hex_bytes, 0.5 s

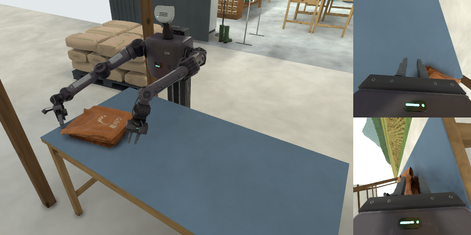R -727 909 1242, 39 37 -84, -16 93 33, 34. L -249 861 1024, -34 94 -6, -93 -34 -16, 25. Base. Camera 962, -1 57 82, 100 1 0

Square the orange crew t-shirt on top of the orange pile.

7FF7F784A7EF805811B118047FD800800800800C4A800800800
